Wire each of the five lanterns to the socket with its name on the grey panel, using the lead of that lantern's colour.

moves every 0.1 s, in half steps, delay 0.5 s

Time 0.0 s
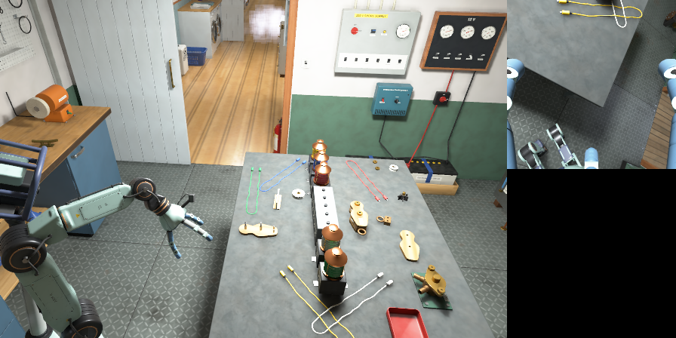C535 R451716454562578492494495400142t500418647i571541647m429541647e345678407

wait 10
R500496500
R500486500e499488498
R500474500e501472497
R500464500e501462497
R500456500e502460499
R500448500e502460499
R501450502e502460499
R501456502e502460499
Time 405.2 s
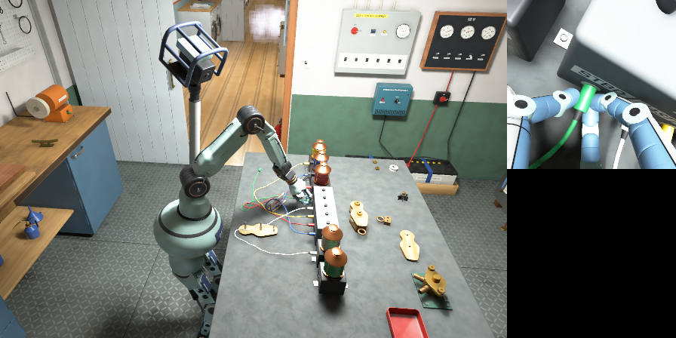C535 R574788593559580490490495401006t500477645i505502646m495501646e498664579

Rt500510501
hold
hold
hold
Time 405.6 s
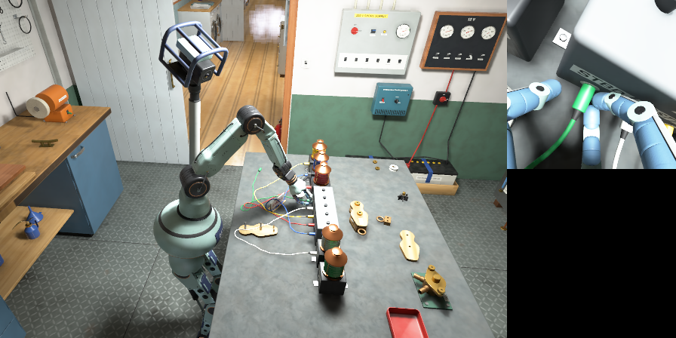C535 R574788593559580490490495401025t500457644i508505647m492505647e498664579

R493486499
R484472499
R467460501500496500500t500500501
R449454510500488500500
R434460537500478500500t500499501
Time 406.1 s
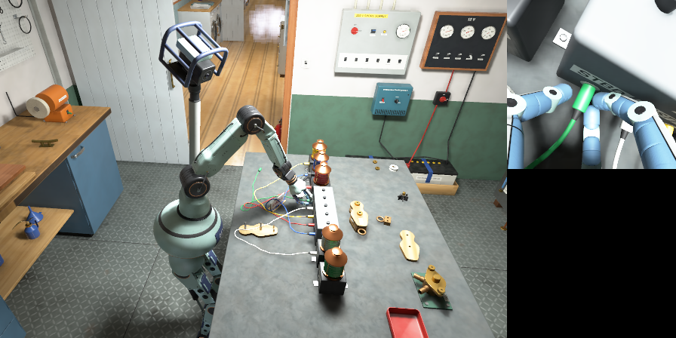C535 R574788593559580490490495401018t500469646i508505647m492505647e498664579

R425474569499468503500
R425486587499460503500
R433494589501454502500
R437498589501452502500
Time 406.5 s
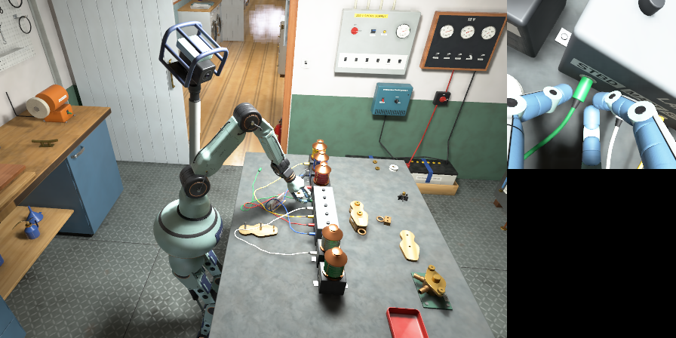C535 R571784593559580491491495401018t500469646i508505647m492505647e493660578

R442500585499452503500
R443500584501450502500
R445498583501450502500
R445498583501450502500
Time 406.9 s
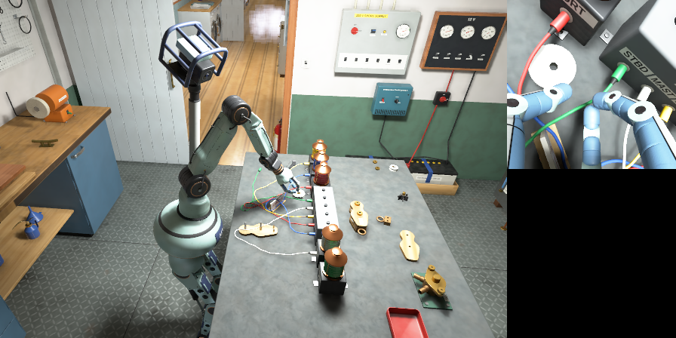C535 R554777606560580504514495401018t500468647i508505647m492505647e482652578

R447498582501452502500
R446500580501454502500
R446500580500456500500
R443504584500456500500
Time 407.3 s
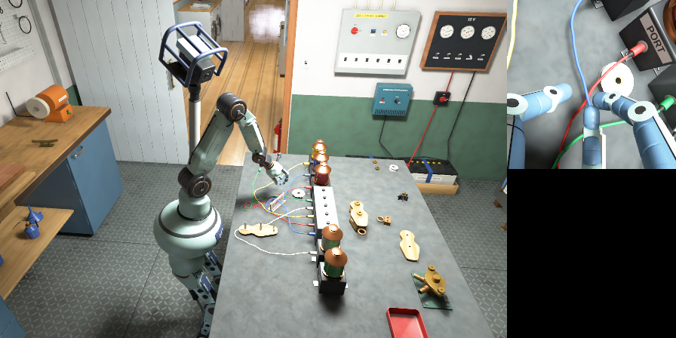C535 R541777625554581525548495413018t500468647i508505647m492505647e477650581

R443510588501458502500
R444520586499464503500
R449526577501470502500
R461526557503478501500
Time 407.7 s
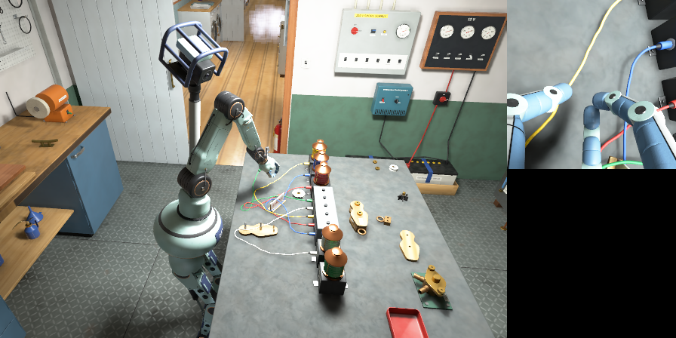C535 R528776643541581541576495435018t500468647i508505647m492505647e475651585

R477520534500488500500
R488512517
hold
hold
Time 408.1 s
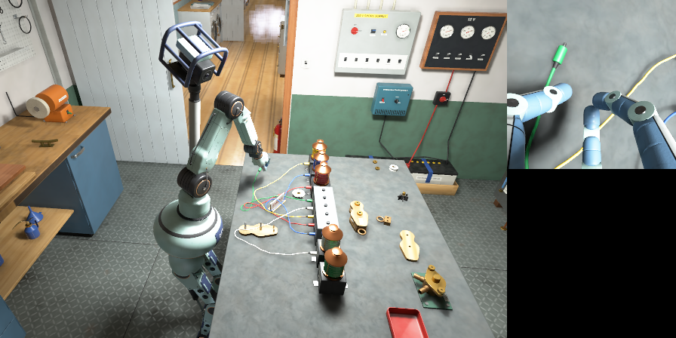C535 R516778661527582551592494461018t500468647i508505647m492505647e474653592

hold
R506512508
R512524519500504500500
R515538526500508500500
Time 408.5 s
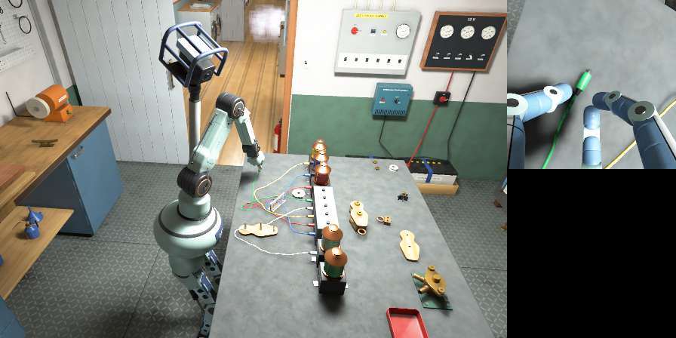C535 R509783670521582553595495470018t500468647i508505647m492505647e475657599

R515546526502510499500
R510540515
R504530504500504500500
R502524499
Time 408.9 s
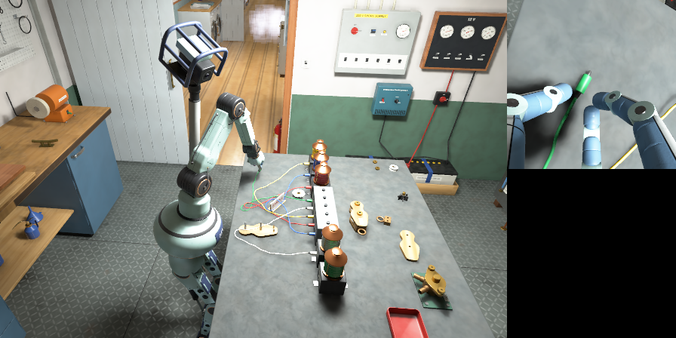C535 R510784671521582553595495470018t500468647i508505647m492505647e476658600

R500520500
hold
Rm497500501
Rm495500502
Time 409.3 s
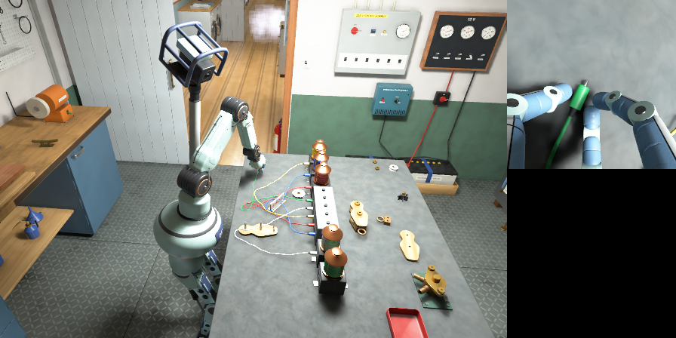C535 R513793676524582553594495465018t500468647i508505647m492505647e479665607

Rm494500503
R500506500t500505500i495497500m502497501
R500510500
R500512500m503497500
Rt500505500
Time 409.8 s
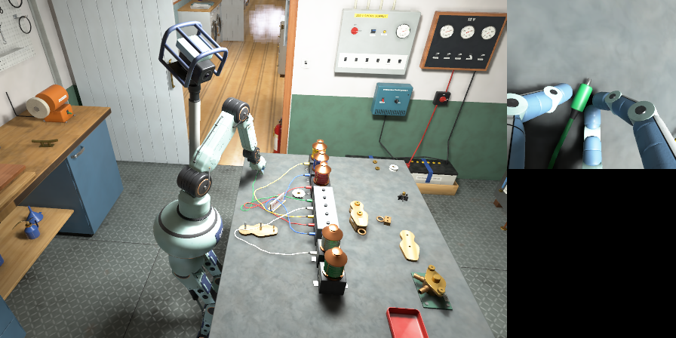C535 R513795676524581553593495464017t500468646i509505647m493505646e481667609

R502512499
R502518499t500505500
R504522498t500505500
R504522498
hold
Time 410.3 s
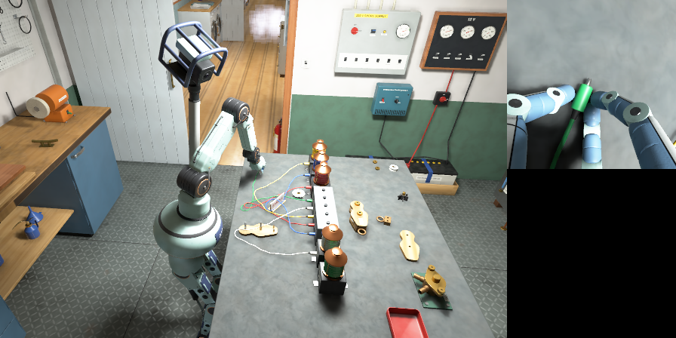C535 R513795676524581553593495464012t500471646i508503649m495503647e481667609

Rt500501500i494498497
Rt500510496i482491489m513491491
Rt500520491i470485477m524485480
Rt500528486i464481467m531482470
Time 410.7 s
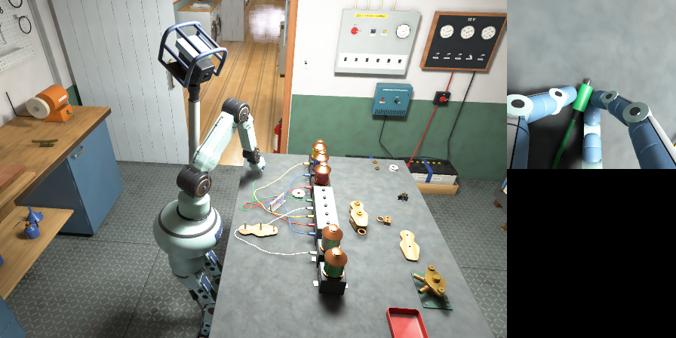C535 R512795676524581554593496464011t500474646i508503649m496503647e481668609

R505518497t500525488i465484469m530483472
R505508497t500523490i467485472m528485475
R505492497496500497500t500522490i468486473m527485476
R504470503t500521491i469486474m526486477
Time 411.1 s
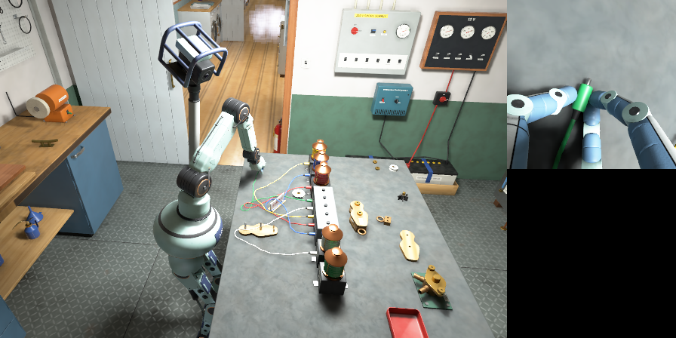C535 R512796676524581554593497464008t500475645i507501648m497502646e481668609

R500448509501500497500t500518492i472488478m523487481
R498436519t500513495i477490484m518490487
R499434530499498498500i477491484
R500434540
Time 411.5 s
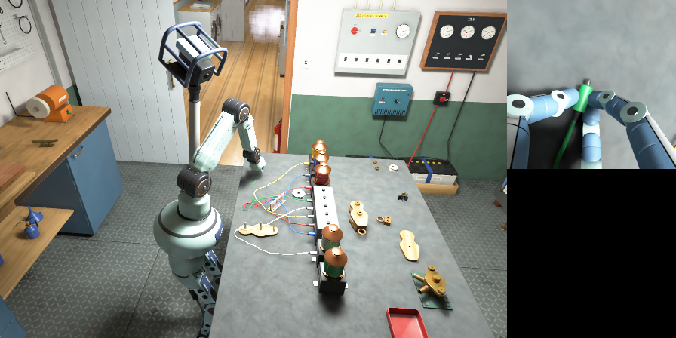C535 R512796676524581553593496464006t500477645i507500647m497501645e481668609

R500440545497496499500
R499450543496496497500i478491485
R497458539497496499500t500513495
R498458541498496501500m518490487
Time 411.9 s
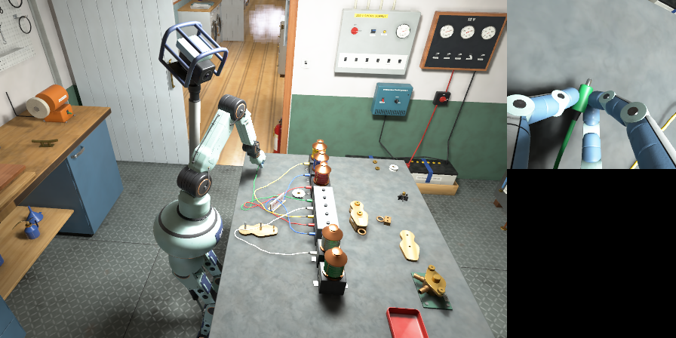C535 R513786678525581553593495464006t500477645i507500647m497502646e477662605

R501454547498498501500
R502450553498498501500
R503448556499500503500
R507448555499502503500
